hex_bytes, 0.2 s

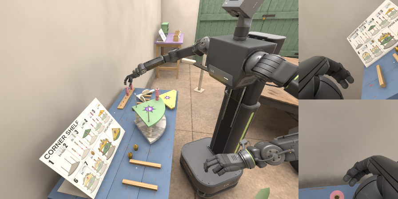R -220 610 1172, -36 85 -39, -74 0 67, 43, tips 12 12 105, 20 67 106, 5 67 105, -8 33 55, -18 33 50. L 219 552 322, -50 86 -3, 86 50 4, 36, tips 13 -15 104, 20 -63 105, 5 -63 105, -9 -34 56, -18 -33 50. Base. Camera 729, -2 55 83, 100 4 0

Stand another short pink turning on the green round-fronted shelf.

7CD8028B17F57FE8187828008008008008008008008008008008008008008008008008008008008008008E3800800800800800800800800800800800800800800800800800800
